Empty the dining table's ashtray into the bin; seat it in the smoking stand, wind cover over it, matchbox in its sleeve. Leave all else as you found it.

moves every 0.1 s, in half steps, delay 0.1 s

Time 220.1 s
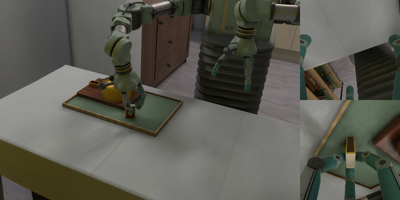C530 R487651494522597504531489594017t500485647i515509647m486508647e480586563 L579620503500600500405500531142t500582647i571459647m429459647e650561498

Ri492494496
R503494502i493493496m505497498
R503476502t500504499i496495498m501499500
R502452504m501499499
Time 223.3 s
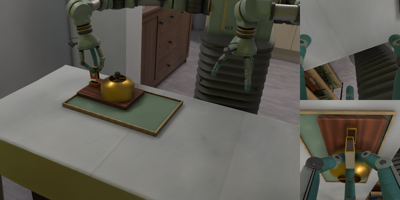C530 R446636542526595485581487558013t500485646i514507647m489506644e459580616 L579620503500600500405500530142t500582647i571459647m429459647e650561498

R504508512481502504500
R505510510480500506500i495495497m500498500
R506510509478500508500
R505508508484500506500
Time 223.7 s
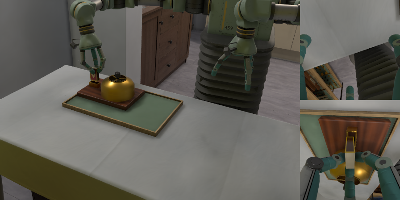C530 R446638544523594473582497558013t500485646i514507646m489506644e459581624 L579620503500600500405500531142t500582647i571459647m429459647e650561498

R505508508
R503506507
R501504506
R500504504501500498500
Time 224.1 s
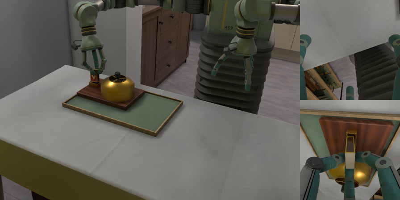C530 R446640544521592468582502558013t500485646i514508646m488505645e460582629 L579620503500600500405500531142t500582647i571459647m429459647e650561498

R500502504504500498500
R497502501512500496500i495494497m502500499
R496502495519500496500
R499504490524500499500
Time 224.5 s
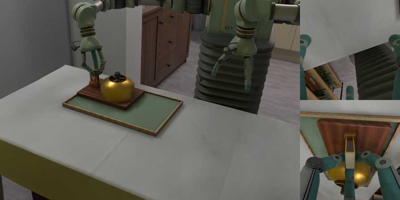C530 R446641545522593471582498558013t500485646i514508646m489506644e460582628 L579620503500600500405500530142t500582647i571459647m429459647e650561498

R503506488524502503500
R506506490522502507500
R507506493519502507500
R509508494516500508500
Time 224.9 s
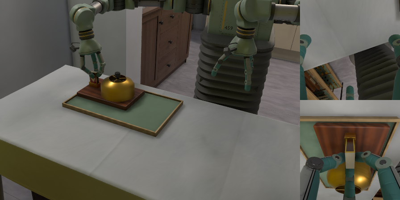C530 R446642543522596483582492557013t500485646i514508646m489506644e459582619 L579620503500600500405500530142t500582647i571459647m429459647e650561498

R507508493515500510500
R506510494
R506510499506500506500
R504508500
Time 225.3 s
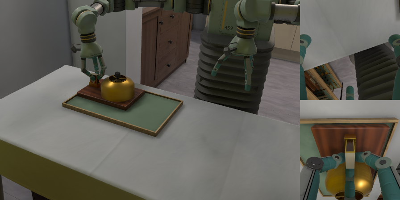C530 R446645542517598492583491556013t500485646i514508646m489506644e460582614 L579620503500600500405500531142t500582647i571459647m429459647e650561498

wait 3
Rt500503499i496496498m501500500
R503494502t500501500i499499500m501500500
Rt500499500i501500500m499500500
R502492501t500498500i502501500m498501500
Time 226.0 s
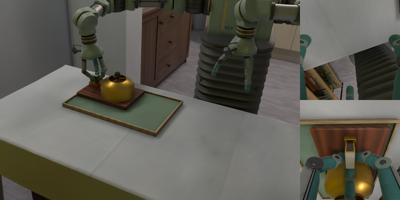C530 R446646542516598492583491556014t500484646i514508647m489506645e460582614 L579620503500600500405500531142t500582647i571459647m429459647e650561498

R502484501t500497500i503501500m496502500
R502470501t500497500i503501500m497502500
R503446502t500497500i502501500m497502501
R503428502i501501500m497502502
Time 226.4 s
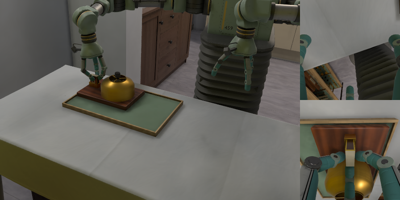C530 R446644542516598492583491556020t500481647i517509647m486507644e460581614 L579620503500600500405500531142t500582647i571459647m429459647e650561498

R503428502i501501500m497502502
R504442500t500499500m497502501
R503464499
hold
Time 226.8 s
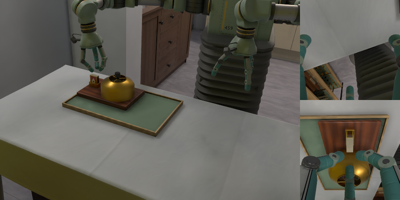C530 R446633542516598492583491556025t500479647i519510647m483509646e460578614 L579620503500600500405500531142t500582647i571459647m429459647e650561498

R502492501
hold
hold
R505478503t500492500i507505500m493505500
R508460505t500483500i514509500m486509500
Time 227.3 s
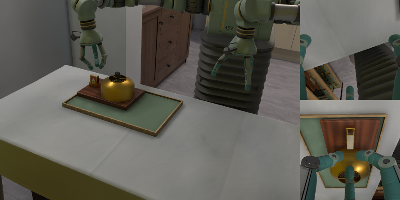C530 R446631542516598492583491556027t500479647i519510647m481510646e460577614 L579620503500600500405500530142t500582647i571459647m429459647e650561498

R527436513t500477500i520512500m480512500
R550422522t500477500i521512500m479512500
R575420534
R587430542
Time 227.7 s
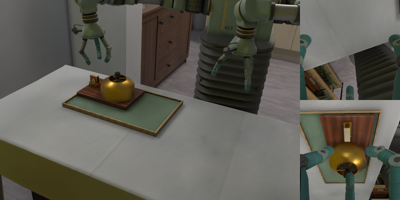C530 R450623544516598492583491556072t500455647i538522647m463522647e460575616 L579620503500600500405500531142t500582647i571459647m429459647e650561498

R579448539
R562462530
R539478518
hold
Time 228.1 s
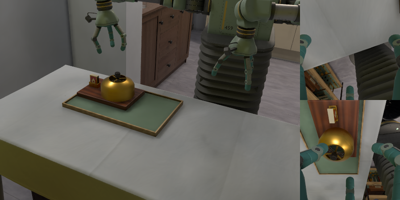C530 R463614550515598492583492556088t500448647i545526647m455526646e460573622 L580620503500600500405500530142t500582647i571459647m429459647e650561498

hold
hold
hold
hold
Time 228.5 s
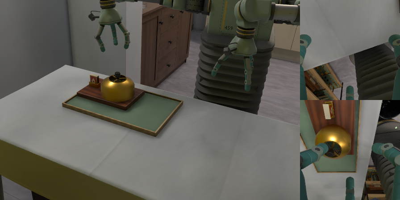C530 R465613550516598492583491555088t500448647i545526647m455526646e460573623 L579620503500600500405500530142t500582647i571459647m429459647e650561498

hold
hold
hold
hold
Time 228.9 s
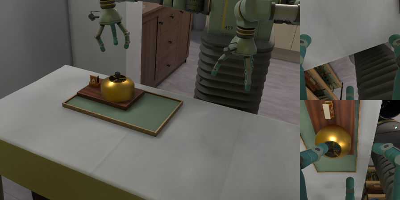C530 R465613550516598492583491556088t500448647i545526647m455526646e460573623 L579620503500600500405500531142t500582647i571459647m429459647e650561498

hold
hold
hold
hold
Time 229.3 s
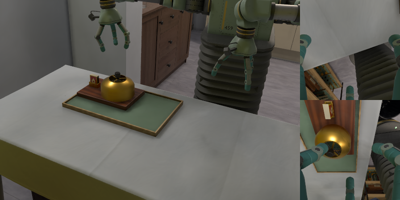C530 R465613550516598492583491556088t500448647i545526647m455526646e460573623 L579620503500600500405500531142t500582647i571459647m429459647e650561498

done
